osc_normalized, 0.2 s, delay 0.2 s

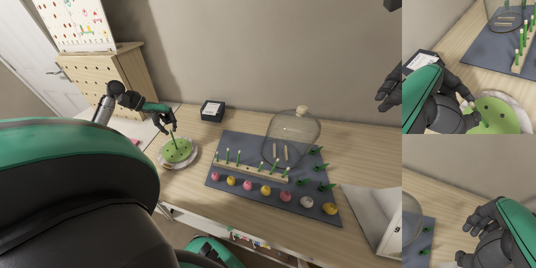R 565 -54 317, 0 0 -100, 100 0 0, 30, tips 15 24 125, 21 69 126, 4 70 125, -12 70 122, -28 72 109. L 315 438 151, -7 -31 -95, -94 34 -4, 5, tips 16 -32 124, 16 -62 126, 6 -44 69, -10 -41 63, -22 -40 57. Base. Head 42 38. Camera 127 58 501, 49 53 -69, 66 -74 -10

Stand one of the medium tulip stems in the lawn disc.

[0.000, 0.000, 0.000, 0.000, 0.000, 0.000, 0.38, 0.000, 0.000, 0.000, 0.000, 0.000, 0.000, 0.000, 0.000, 0.000, 0.000, 0.000, 0.000, 0.000, 0.000, 0.000, 0.031, -0.032, 0.108, -0.001, 0.001, -0.069, 0.84, 0.000, 0.000, 0.000, 0.000, 0.000, 0.000, 0.000, 0.000, 0.007, 0.000, 0.001, 0.007, 0.000, 0.000, 0.000, 0.000, 0.000, 0.000, 0.000, 0.000]
